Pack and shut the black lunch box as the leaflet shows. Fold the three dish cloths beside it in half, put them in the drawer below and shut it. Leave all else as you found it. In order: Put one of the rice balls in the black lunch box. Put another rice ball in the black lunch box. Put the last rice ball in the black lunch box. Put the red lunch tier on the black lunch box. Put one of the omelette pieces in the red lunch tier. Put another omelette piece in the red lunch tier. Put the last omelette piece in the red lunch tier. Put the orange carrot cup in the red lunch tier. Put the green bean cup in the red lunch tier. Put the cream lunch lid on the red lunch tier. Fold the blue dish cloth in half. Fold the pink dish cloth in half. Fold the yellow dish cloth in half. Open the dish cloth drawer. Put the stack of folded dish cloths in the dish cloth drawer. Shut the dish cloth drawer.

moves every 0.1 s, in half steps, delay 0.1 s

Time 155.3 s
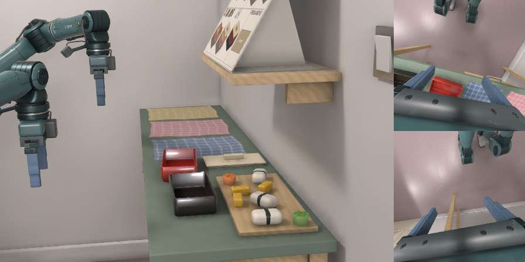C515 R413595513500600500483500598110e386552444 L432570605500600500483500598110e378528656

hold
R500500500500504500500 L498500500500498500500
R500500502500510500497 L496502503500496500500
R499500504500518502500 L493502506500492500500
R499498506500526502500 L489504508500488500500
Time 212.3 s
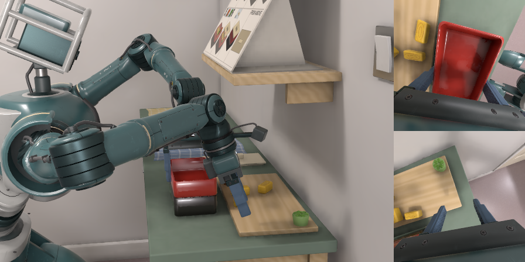C515 R523609497534594500500500400064e455563441 L495610549500600500401500487100e464538615

hold
L500506500
L500502500500500500510
L500500500
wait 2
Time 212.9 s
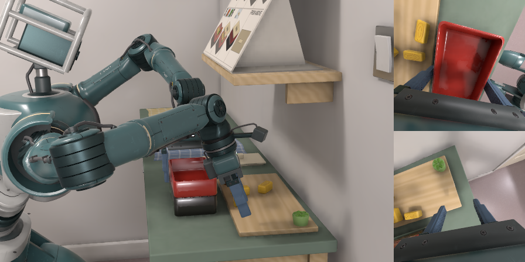C515 R523609497534594500500500400064e455563441 L495610549500600500401500487110e464539615

hold
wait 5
L500492500
L500482500
L500470500
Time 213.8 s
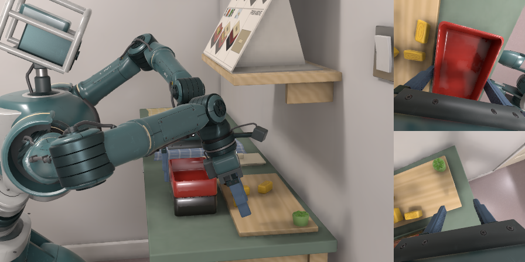C515 R523609497534594500500500400064e455563441 L495609549500600500401500487110e464538615

L500466500
L498468502500498500500
L498474509498494500496
L489482535494486499500e482476542
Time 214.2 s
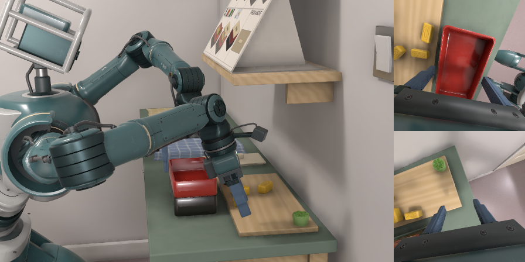C515 R523609497534594500500500400064e455563441 L495603549500600500401500487110e463536616

L481488565491478498496e475468575
L478492582491474498500e470472592
L483496583491472498496e467480588
L487500576493470497500e465484577
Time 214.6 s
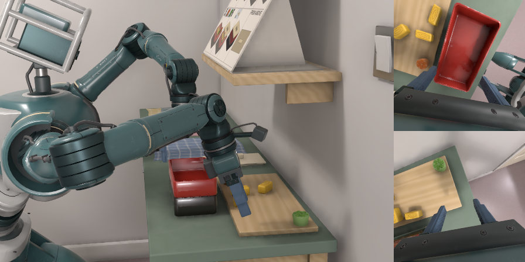C515 R523609498534594500500500400064e455563441 L491599560502600495404500473102e458531629

L492502571495470497496e466486564
L495504566497470496500
L499506566495468497496
L501508563495468497500
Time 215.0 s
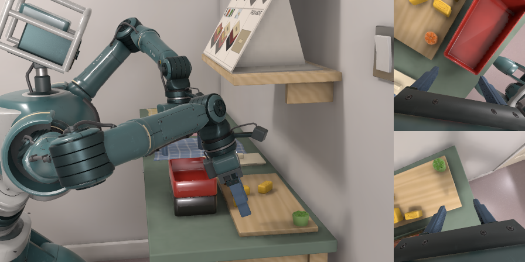C515 R523609497534594500500500400064e455563441 L489600576506599491412501452094e451528645

L503508563495468497496
L506508558497468496500
L508510558495468497496
L509510555495468497500e470498531
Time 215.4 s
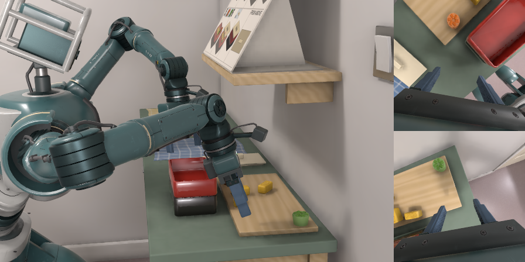C515 R523609497534594500500500400064e455563441 L490602589511599489426501433086e444527655

R500500502 L511510551495468497496
R502502508501500504500 L512510547497468496500
R504506520500500508500 L515510544497468496496e485510526
R505508532500498510500 L517512543499466496500e494518528
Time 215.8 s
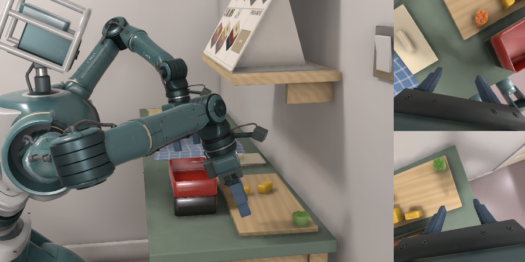C515 R523609498533594500500500400064e455562441 L492604600516598489444500417078e438527661

R505510542501498514500 L519514543499466496496e499524527
R504510548499498516500 L523514540500468498500e505526523
R503512553500498518500 L529514539500468498496e508526521
R501510555500500518500 L532516538500468498500e511528516
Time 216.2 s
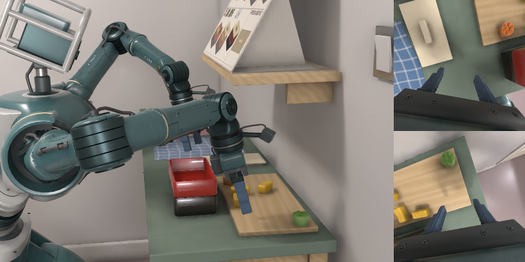C515 R524611506524597500501500400064e463557448 L497606609521598492466500406070e437532667

R499508555501500516500 L536518537502468498496e515528513
R497506556501498514500 L538518535501468496500e519530512
R497504554500498512500 L539518533499466496496e520528510
R497506554500500510500 L539518529500470498500
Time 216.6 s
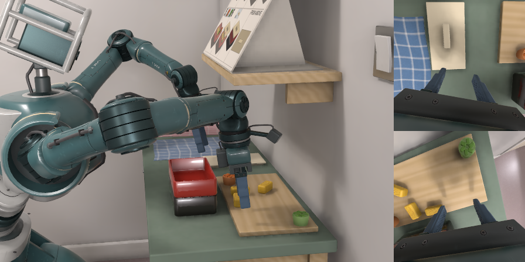C515 R524613518511599500501500400064e472553458 L504610617524597498490500401062e441538670

R497506554500500510500 L538518525500474498496
R494504550500498510500 L530514518502480498500
R495502546500498508500 L521510514500484498496
R495502536501500506500 L511504506
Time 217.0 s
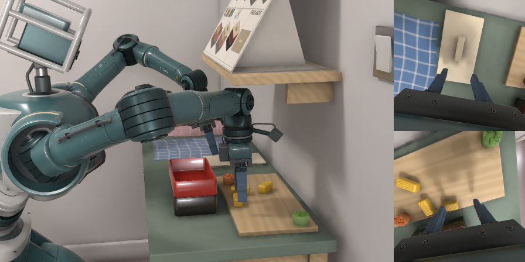C515 R523614529503600500502500400064e479551467 L512614622525597503509500400054e444541670

R495500526501500506500 L504502501500498500496
R497498513
L500500498500500500496
hold
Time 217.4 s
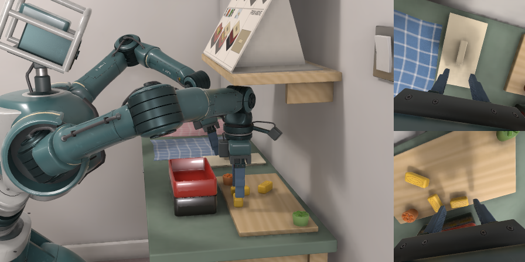C515 R522614535500600500502500400064e482551472 L513614623525597503513500401046e445541669

hold
hold
R500506500500500500497
R500510500500500500496
R500516500 L500500500500500500497
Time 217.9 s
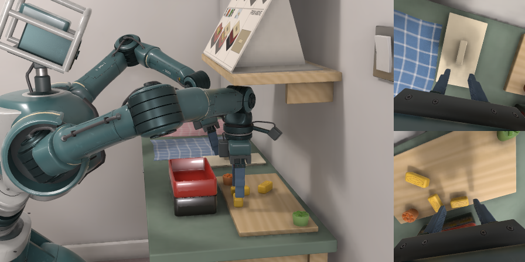C515 R522614535500600500502500400062e482551472 L513614623525597503513500401042e445541669

R500520500500500500497
R500522500
R500520500
R500516500
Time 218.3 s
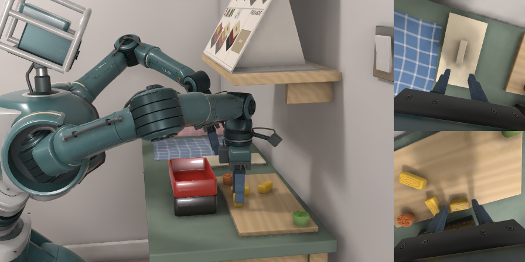C515 R522618535499600500502500400057e482553472 L513614623525597503513500401040e445541669

R500512500
R500506500
hold
hold
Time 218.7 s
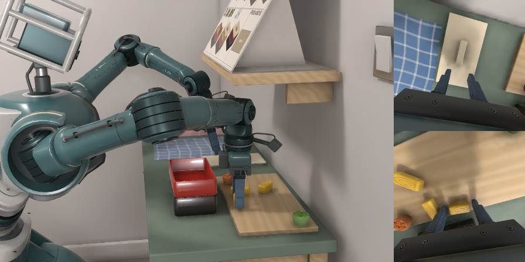C515 R522621535499600500502500400057e483554472 L513614623525597503513500401039e445541669

R500500500500500498497
hold
R502500500500500500497
hold
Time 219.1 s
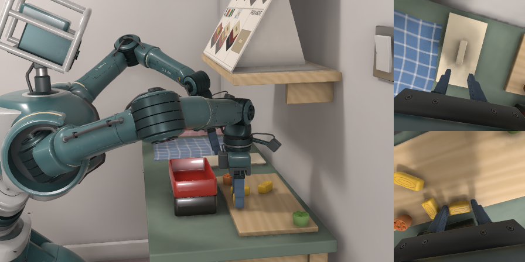C515 R522621535500600500502500400052e483554472 L513614623525597503513500401039e445541669

R500500500500500500497
hold
R500500500500500500497
hold
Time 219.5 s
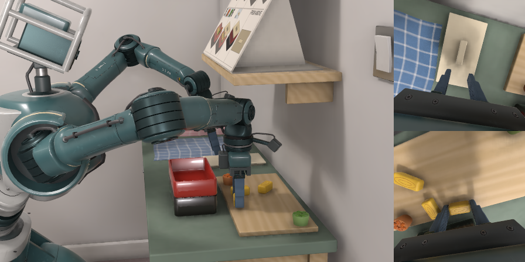C515 R522621535500600500502500400047e483554472 L513614623525597503513500401039e445541669

hold
R500500500500500500497
hold
hold
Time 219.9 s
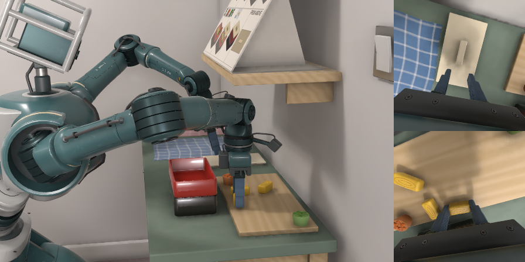C515 R522621535500600500502500400045e483554472 L513614623525597503513500401039e445541669

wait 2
R500494500500500498500
R502488500501498494500e491486498
R502480502502494489500
R502476502501492485500
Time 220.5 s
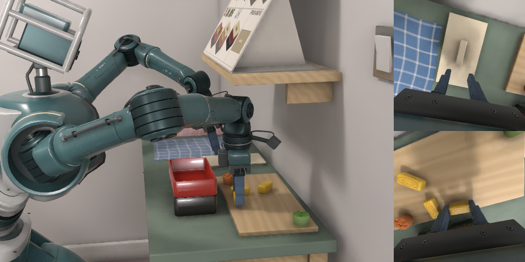C515 R522619535503600500503500400045e482552471 L513614623525597503513500401039e445542669

R504476501500486482500
R506480501500480480500
R505484505497476478500
R504486509497476478500
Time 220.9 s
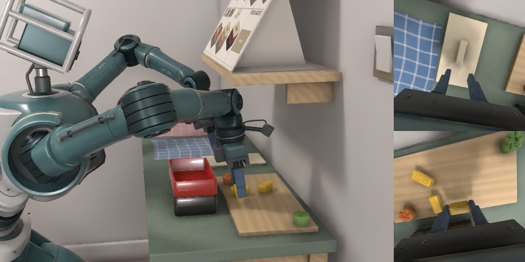C515 R523615535516599502515499401045e479550469 L513614623525597503513500401039e445542669

R502488512497474478500
R503488514496474478500
R501488516496474478500
R502486518496474478500
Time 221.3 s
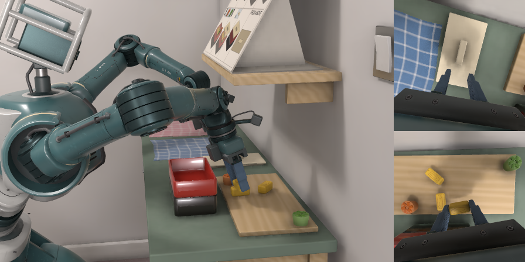C515 R524612538532595503533492406045e477549467 L513614623525597503513500401039e445542669

R499484516494472481500
R497480515492472483500
R493472518489470486500
R488468519487470488500
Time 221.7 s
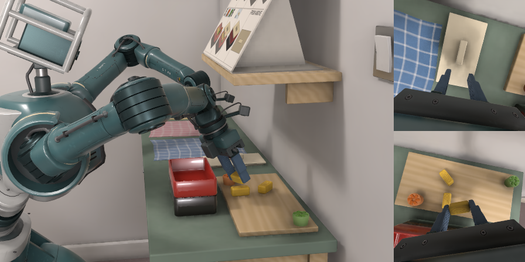C515 R523608541543590507550482415045e476547467 L513614623525597503513500401039e445542669

R484466520486470491500e492474512
R482468520486470491500
R480470521486470491500
R478476521486470493500 L500500500
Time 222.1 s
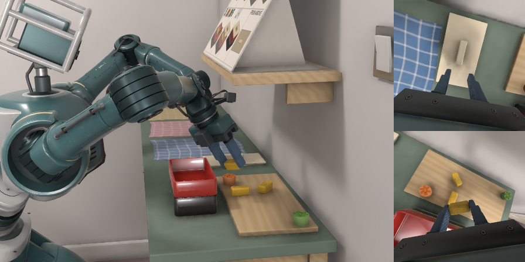C515 R520601546548587508566470431045e475543469 L513614623525597503513500401039e445541669

R474484522486472501500
R470490523486474511500
R466492525487474517500
R462496524487472517500
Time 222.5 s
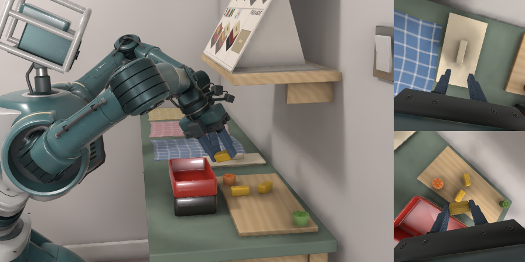C515 R514598550544589509579466449045e475540472 L513614623525597503513500401039e445541669

R460496525485472517500
R460498523485474517500
R462498522487474517500
R464500522487472517500
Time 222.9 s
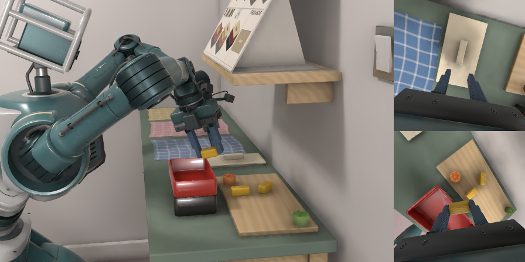C515 R506597555531595506591472470045e477539477 L513614623525597503513500401039e445541669

R466502521490472519500e510496529
R468504521492472520500
R469504519492474520500
R471508518494474520500
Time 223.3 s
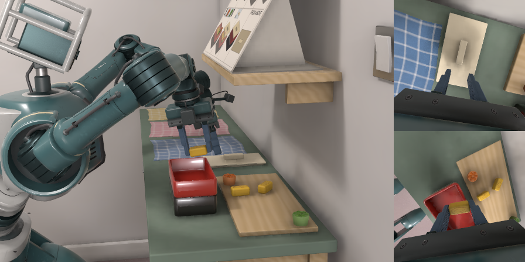C515 R498598560517599504598484491045e479538482 L513614623525597503513500401039e445541669

R473508518494476520500
R477508515493478518500
R482506512497482513500
R488506509498488509500
